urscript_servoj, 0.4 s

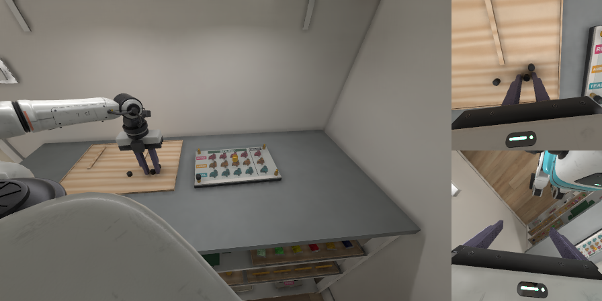R joints -8 136 51 107 -34 102 -130, 293 -231 383, 0 0 -100, 0 100 0, 128. L joints 78 106 -90 105 -90 78 48, 275 573 22, -1 0 -100, 77 -64 -1, 29. Torso joints 327. Base. Head 43 39. Camera 133 59 487, 57 53 -63, 68 -73 0
servoj([-0.1417, 2.3776, 0.8930, 1.8714, -0.5852, 1.7847, -2.2776]) # right
rq_move(0) # right
servoj([1.3530, 1.8562, -1.5726, 1.8291, -1.5686, 1.3562, 0.8450]) # left
rq_move(197) # left
set_torso([0.327])
set_base([0.000, 0.000, 0.0000])
set_head([0.7502, 0.6811])

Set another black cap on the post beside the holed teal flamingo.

servoj([1.3514, 1.8556, -1.5746, 1.8294, -1.5692, 1.3520, 0.8454]) # left
rq_move(255) # left
set_base([0.000, 0.000, -0.0001])
